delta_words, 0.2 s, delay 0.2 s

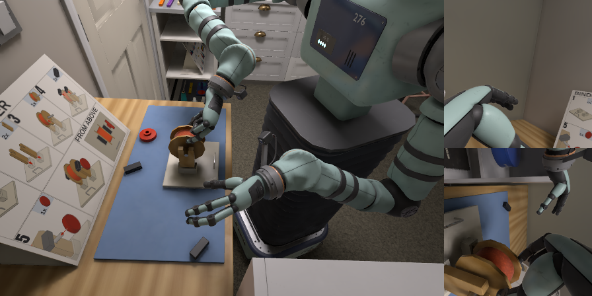R -60 410 412, -70 72 -3, 4 -1 -100, 28, tips 12 11 104, 12 66 105, 5 37 54. L -23 379 213, -94 34 7, 23 43 87, 81, tips 13 10 103, 18 -89 104, 3 -89 105. Base. Camera 548, 3 75 66, 100 -4 0

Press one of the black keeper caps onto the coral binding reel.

R right 1 up 1 open 8t500493500i500508500m500499508 L right 0 tipaway 0 B500500500
